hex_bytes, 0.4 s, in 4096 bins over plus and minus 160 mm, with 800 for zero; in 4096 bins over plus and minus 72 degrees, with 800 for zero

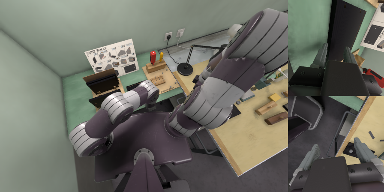R 313 585 303, 0 100 0, 57 0 82, 94. L -14 867 394, -27 71 66, -26 -71 65, 45. Base. Camera 1713, 0 91 41, 100 0 0

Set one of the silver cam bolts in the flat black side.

7FB7FC7FF8008008000007FD8106CA800800800841800800800
